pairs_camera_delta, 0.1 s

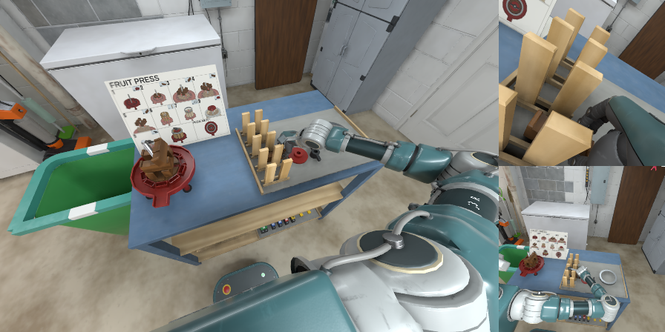R 142 -59 709, -12 60 79, -24 -79 56, 20, tips 15 29 124, 24 64 125, 6 65 125, -10 40 61, -21 40 55. Base. Head -18 55. Camera 592, 0 -57 -82

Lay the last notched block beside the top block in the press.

position x=+0 y=-1 z=-2 grip=-15 thumb thumb_x=+3 thumb_y=+29 thumb_z=-12 index index_x=-2 index_y=-15 index_z=-5 middle middle_x=+0 middle_y=-14 middle_z=-6 ring ring_x=+0 ring_y=+0 ring_z=-1 little little_x=+0 little_y=-1 little_z=-1 | base forward=+0 left=+0 turn_left=+0.0 | head pan=+0.1 tilt=+0.0
